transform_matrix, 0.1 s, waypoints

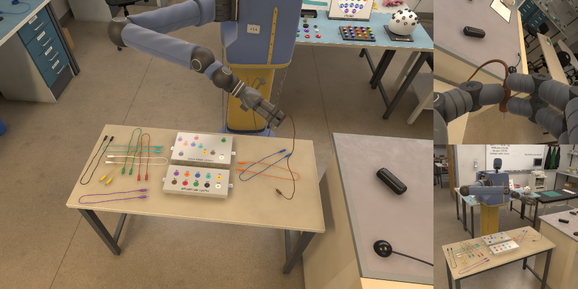R 856 -4 514, 40 82 -41, 80 -8 60, 1, tips 0 -13 159, 15 10 160, -15 12 160. Base. Camera 1591 -227 1249, -64 -1 -77, -1 100 0
matrix: -0.455 0.797 0.397 0.856 0.567 -0.085 0.819 -0.004 0.687 0.598 -0.413 0.514; gripper: 0.001; thumb: 0.000 -0.013 0.159; index: 0.015 0.010 0.160; middle: -0.015 0.012 0.160
base: 0.000 0.000 0.000

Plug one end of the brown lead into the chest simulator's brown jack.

matrix: -0.446 0.850 0.280 0.804 0.352 -0.122 0.928 -0.065 0.823 0.512 -0.245 0.385; gripper: 0.000; thumb: 0.000 0.010 0.142; index: 0.015 -0.008 0.148; middle: -0.015 -0.010 0.147
